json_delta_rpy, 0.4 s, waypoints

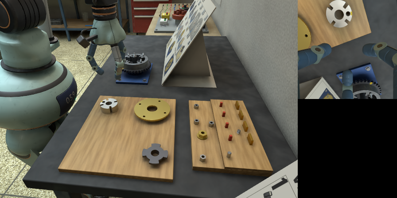R 268 -73 973, 0 1 -100, -60 80 1, 50, tips 0 -36 145, 29 17 145, -26 15 145. Base. Camera 443 -610 1246, -11 82 -57, 99 11 -3

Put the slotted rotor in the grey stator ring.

{"arm": {"position": {"x": -9.2, "y": -58.7, "z": -39.8}, "rotation": {"roll": -0.4, "pitch": 0.1, "yaw": -8.3}, "grip": 0.42, "thumb": {"thumb_x": 0.0, "thumb_y": -2.3, "thumb_z": 1.4}, "index": {"index_x": 3.9, "index_y": 2.1, "index_z": 1.7}, "middle": {"middle_x": -7.3, "middle_y": 4.1, "middle_z": 1.9}}, "base": {"forward": -0.2, "left": 0.0, "turn_left": 0.0}}
